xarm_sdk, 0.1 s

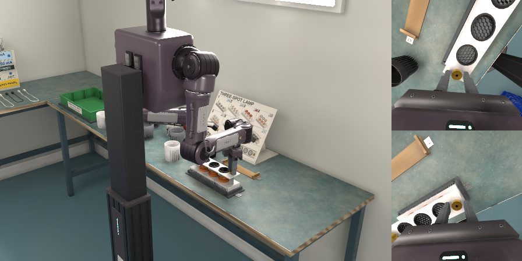R 343 -128 111, 0 0 -100, -41 -91 0, 33. L 341 104 111, 0 0 -100, -92 -40 0, 33. Base. Camera -851 -1293 1018, 59 70 -40, 76 -64 0
right.set_servo_cartesian([342.9, -128.2, 111.4, -179.8, 0.3, -24.4])
right.set_gripper_position(259)
left.set_servo_cartesian([341.1, 104.0, 111.3, 179.9, 0.0, -66.7])
left.set_gripper_position(254)
base.move(0.0, 0.0, 0.0)

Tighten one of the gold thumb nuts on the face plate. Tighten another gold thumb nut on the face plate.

right.set_servo_cartesian([343.4, -128.2, 111.7, -179.8, 0.3, 4.5])
left.set_servo_cartesian([341.7, 104.3, 111.5, 179.9, 0.1, -37.5])
